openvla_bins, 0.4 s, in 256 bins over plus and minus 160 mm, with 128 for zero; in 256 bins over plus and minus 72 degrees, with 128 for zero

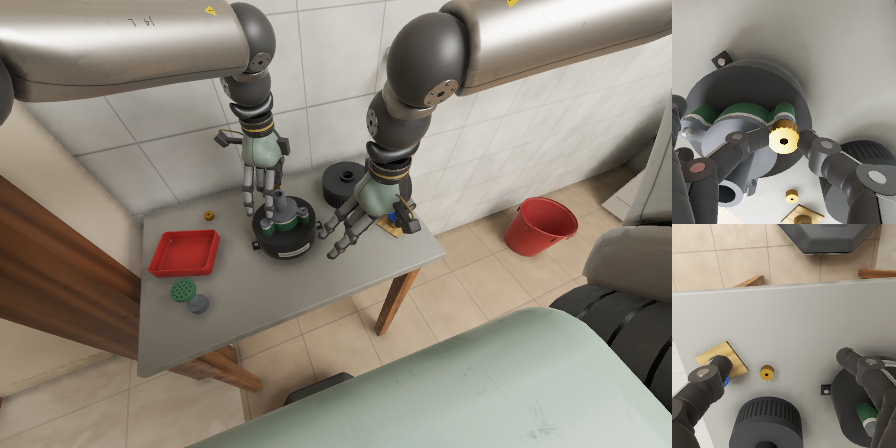R 79 11 506, 1 61 80, -92 32 -23, 85, tips 0 -52 145, 23 102 129, 0 50 147, -23 102 129. L -143 -86 600, 0 61 79, 23 -77 60, 17, tips 0 19 144, 23 -80 144, 0 -17 146, -23 -82 143. Base. Camera 557, 0 -61 -80

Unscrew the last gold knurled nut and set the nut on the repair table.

128 128 128 128 128 128 172 128 128 128 128 128 128 128 128 128 128 128 128 128 128 128 128 128 128 6 128 128 128 128 128 128 128 128 128 128 130 129 128 128 128
